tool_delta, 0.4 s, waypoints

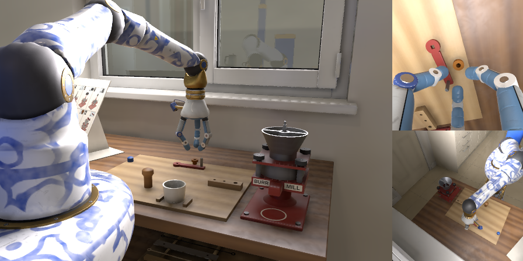R -2 280 986, 0 100 -1, 93 0 36, 28, tips 0 -24 147, 18 11 146, -18 11 146. Camera 352, 0 23 97, 100 0 0

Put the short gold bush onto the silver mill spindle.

R502500504499501499503t500500500i502501501m498501501
